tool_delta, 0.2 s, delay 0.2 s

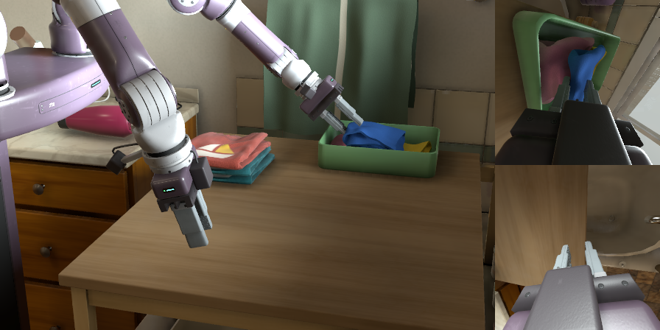R -76 463 982, 27 95 17, -10 20 -97, 30. L 239 498 1619, 73 65 -21, 62 -76 -18, 30. Base. Camera 1383, 0 34 94, 100 1 0

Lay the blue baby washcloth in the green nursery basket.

R501498498500500500505 L500502487500500500500 B500500500
